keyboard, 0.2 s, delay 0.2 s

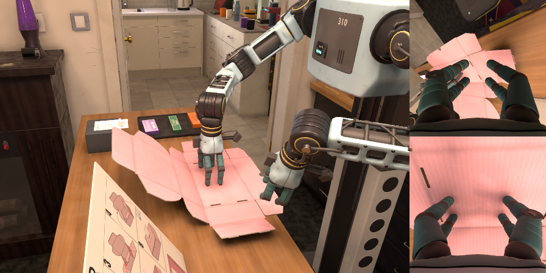R 23 553 852, 0 100 0, 21 0 -98, 83, tips 19 -49 131, 19 51 131, -19 48 131, -19 -48 131. L 166 462 639, -14 89 43, -27 39 -88, 29, tips 19 23 131, 19 -23 131, -19 -23 131, -19 22 131. Base. Camera 570, 1 45 89, 100 -1 0

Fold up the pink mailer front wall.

R> x2 index 0 -1 1 L> a11 f18 w25 k9 e10 j6 x1
